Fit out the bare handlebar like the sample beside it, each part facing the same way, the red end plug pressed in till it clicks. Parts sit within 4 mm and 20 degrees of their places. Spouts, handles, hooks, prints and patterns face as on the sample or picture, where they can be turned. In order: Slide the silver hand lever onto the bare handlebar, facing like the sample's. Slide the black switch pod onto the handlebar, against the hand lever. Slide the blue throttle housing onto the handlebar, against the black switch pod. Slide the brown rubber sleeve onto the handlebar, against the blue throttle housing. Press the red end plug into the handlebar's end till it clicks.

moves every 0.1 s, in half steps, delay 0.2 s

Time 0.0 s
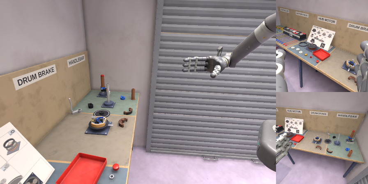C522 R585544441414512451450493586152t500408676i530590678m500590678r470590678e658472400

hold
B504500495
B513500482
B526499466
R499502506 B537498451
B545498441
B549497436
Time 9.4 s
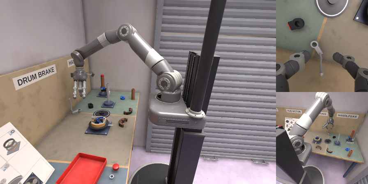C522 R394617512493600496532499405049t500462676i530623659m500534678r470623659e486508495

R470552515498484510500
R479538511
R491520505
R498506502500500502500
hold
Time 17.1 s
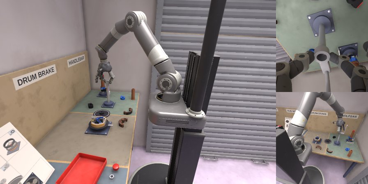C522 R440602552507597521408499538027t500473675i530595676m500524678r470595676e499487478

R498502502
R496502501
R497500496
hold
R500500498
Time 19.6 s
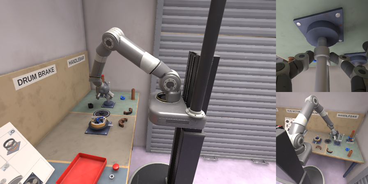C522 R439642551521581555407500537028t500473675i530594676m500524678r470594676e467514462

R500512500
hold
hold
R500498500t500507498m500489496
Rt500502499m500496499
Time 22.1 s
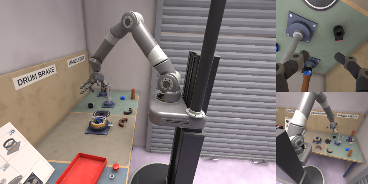C522 R418616537487595530410501457055t500460676i530625657m500538678r470625656e495491481

R456544505487460492500
R464550499491470495500
R471546494495482497500
R479536493
R489520494
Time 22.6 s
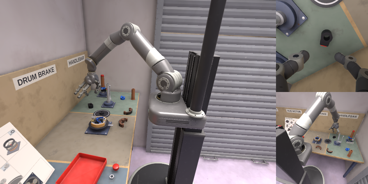C522 R405627538487598512432500427055t500460676i530625657m500538678r470625657e488506495

R498508498
hold
hold
R500518498501498504500
R500538498505494507500
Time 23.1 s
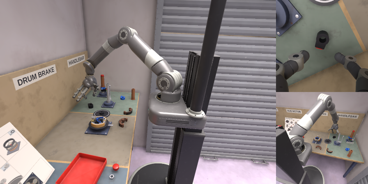C522 R403631537487598512433501426055t500460676i530625656m500538678r470625657e487507496

R502562498510490513500
R501576496513488516500
R503570495510490513500
R502554498
R500538500
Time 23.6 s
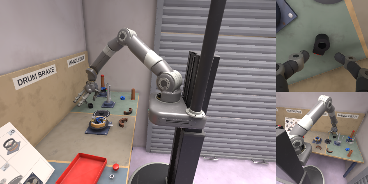C522 R403646537477596517439500421055t500460676i530625657m500538678r470625657e484511496

R500528500
R500514500
R500504500
hold
hold
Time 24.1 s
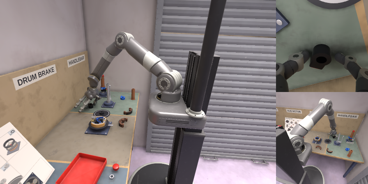C522 R403654537476595518439500420055t500460676i530625656m500538678r470625656e481515497

Rt500508500m500491500
Rt500512500m500488500
Rt500512500m500488500
Rt500502500i500499501m500497499r500499501
Rt500504499i500496504m500493498r500496504
Rt500507498i500493506m500487496r500493506
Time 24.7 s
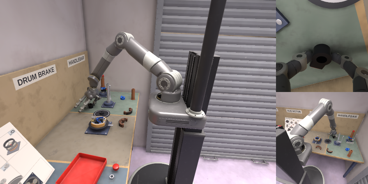C522 R403653537476595518439500420036t500469676i530625657m500529679r470625657e481515497

Rt500509497i500493506m500485495r500493506
Rt500510497i500492506m500485496r500492506
Rt500510497i500492506r500492506
Ri500492506r500492506
Ri500492505r500492505
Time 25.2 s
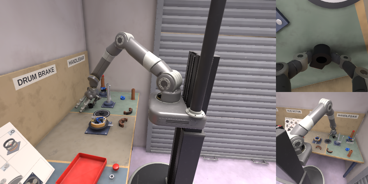C522 R403654537476595518439500420034t500470675i530616664m500527678r470616664e481515497

Ri500492505r500492505
Ri500492505r500492505
R504490499i500492504r500492504
R508472499
R516446498
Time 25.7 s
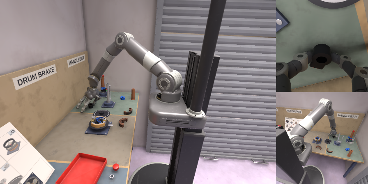C522 R403653537476595518439500420034t500470675i530603672m500527678r470603672e482514497

R524420498i500495502r500495502
R526410498500512500500
R526416498500532500500
R520430497500548498500
R516442500500558498500
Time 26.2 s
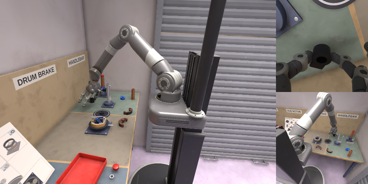C522 R409635537476595520434500425034t500470675i530595676m500527678r470595676e490500490

R514448502500562500500
R515448504500562498500
R515448504500562498500
R517452506500562498500
R519450507500562498500
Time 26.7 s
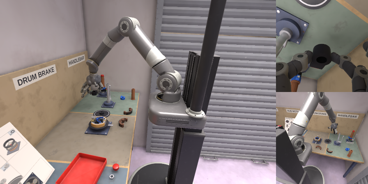C522 R414619537491595529404499471034t500470675i530595676m500527678r470595676e489494476

R519450507502562500500
R520452509502560500500
R520454513500560498500
R523456517500562498500
R523458519500562498500
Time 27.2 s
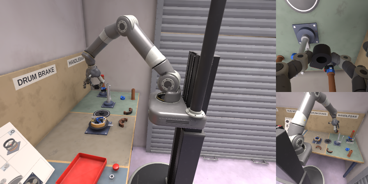C522 R420605539508595529405499530034t500470675i530595676m500527678r470595676e486494470

R527460520500560498500
R530462524500560500500
R534468525500560500500
R538476525500556500500
R544486526500548500500
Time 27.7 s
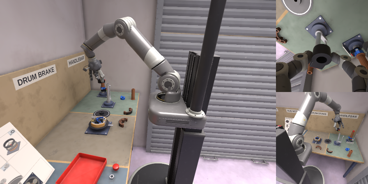C522 R428594545523595519438499578034t500470675i530595676m500527678r470595676e484497472

R555498530500536498500
R555510526498522498500
R543516518498510500500
R526514510
R511506504
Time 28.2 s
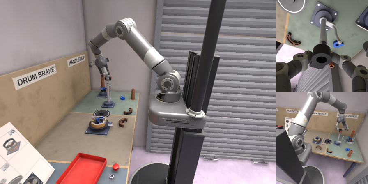C522 R441593552529595509469500595034t500470675i530595676m500527678r470595676e486497477

hold
hold
R487506496502498498500
R477512495
R477522495502498498500
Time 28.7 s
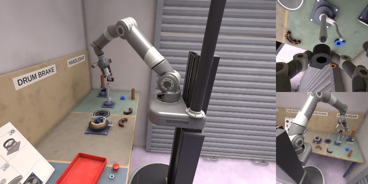C522 R443595553529595509469500595034t500470675i530595676m500527678r470595676e485497477

R488526500
R498522500
R500514500
R502508498
R502504498
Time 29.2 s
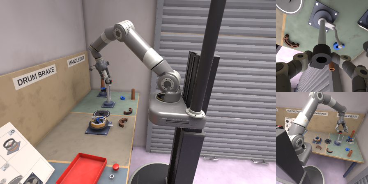C522 R439600552530595510468500595034t500470675i530595676m500527678r470595676e482501477

hold
R500502502
R499502504
hold
R498500500
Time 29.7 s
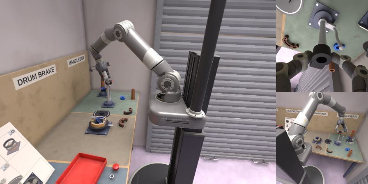C522 R439601552530595511468500595034t500470675i530595676m500527678r470595676e482501478

R498500498
R500502498
R502504500
R502504500
hold
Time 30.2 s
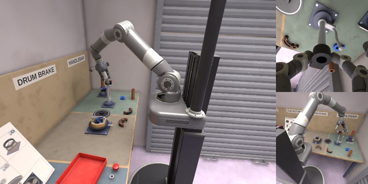C522 R439602552530595510468500595034t500470675i530595676m500527678r470595676e482501478

hold
hold
R500508500
R500522500
R500536500502500498500
R498546500503500493500
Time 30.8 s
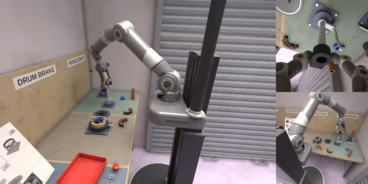C522 R439604552530595510468500595034t500470675i530595676m500527678r470595676e481502478

R496558499507500481500
R496566499510498470500
R493570497511498468500
R496568499512500470500
R498570498507498481500
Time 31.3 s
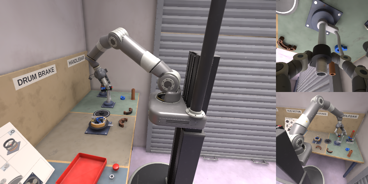C522 R439619552545588516467500595033t500470675i530595676m500527678r470595676e469518477

R500570500503498491500
R500560500
R500550500
R500538500
R500526500
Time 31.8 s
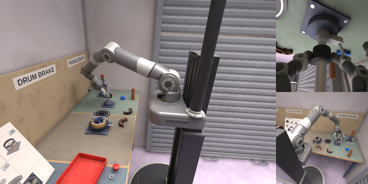C522 R439637552556581520467500594033t500470675i530595676m500527678r470595676e462534478

hold
hold
R500500500
hold
Rt500507498m500489497
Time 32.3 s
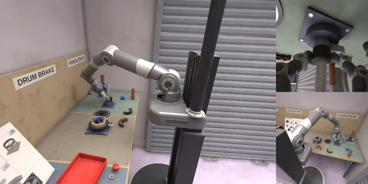C522 R438641552555581520467500594033t500470675i530595676m500527678r470595676e462536479

R500498500t500502499m500496499
Rt500499500m500501500
Rt500498500m500502500
Rt500497500m500503500
Rt500496500m500504500
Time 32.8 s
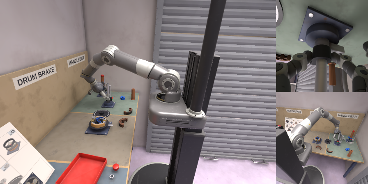C522 R438641552555581520467500594038t500468675i530595676m500529678r470595676e462536479

R500496500t500489500i500514493m500512500r500514493
R491488497t500491500i500520489r500520489
R483476494i500522486r500522486
R478458491i500515489r500515489
R480440491500502500500i500510492r500511492
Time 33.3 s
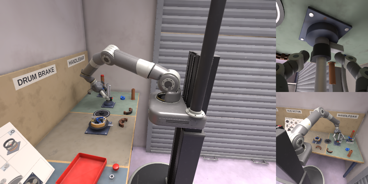C522 R437638551555581520467500594058t500459675i530613666m500540678r470613666e462535478

R491416497498504502500i500507495
R507396503497510505500r500504497
R517386507496522511500
R522390515496534517500i500500499
R540406534497540519500i500502498
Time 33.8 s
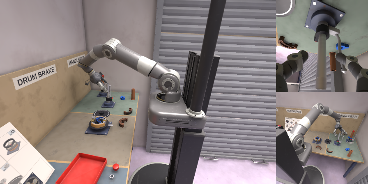C522 R436614551553584514475500597060t500458675i530623658m500541678r470625657e467522478

R555432556497540521500i500504497
R568480573499540520500i500503497
R571524580499540520500i500502498
R567554579501540522500
R564564577505538521500
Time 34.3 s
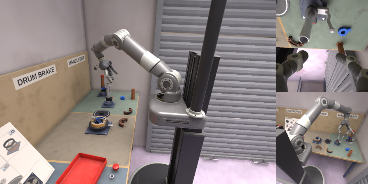C522 R450603566537593495513500599060t500458675i530624657m500541678r470625657e479513491

R561572570507538521500
R554576563509536519500
R544576552508526515500
R535572541505516509500
R522554527
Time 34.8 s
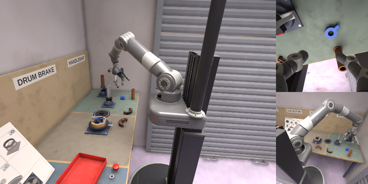C522 R466623584517598491545501589060t500458675i530625657m500541678r470625657e486518505

R513536516502502502500
R505516507
R502504502
R500500500
hold
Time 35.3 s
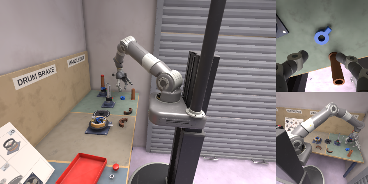C522 R469631589515598491548500588060t500458675i530625657m500541678r470625657e487522510

R500502500
R498518498
R498538498
R498562500500498500500
R500576500
R500570498
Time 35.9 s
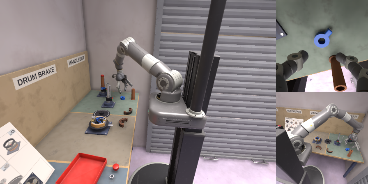C522 R469639589515598491548500588060t500458675i530625657m500541678r470625657e486527511

R500552498
R500536500
R500526500
R500514500
hold
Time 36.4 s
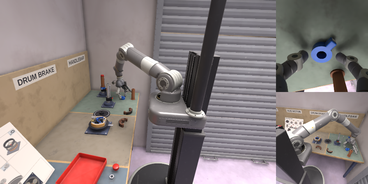C522 R469653588515598491547500588060t500458675i530625657m500541678r470625657e485535514

hold
Rt500504501m500495500
Rt500512501m500488500
Rt500512500m500488500
Rt500502499m500497499
Rt500504499i500497502m500493498r500499501
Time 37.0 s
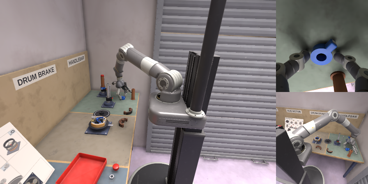C522 R469654588515598492547500588043t500466676i530625657m500532679r470625657e485535514

Rt500507498i500493506m500487496r500495505
Rt500510497i500493506m500485496r500491508
Ri500492506r500492507
Rt500510498i500492506r500492506
Ri500492506m500486497r500492506
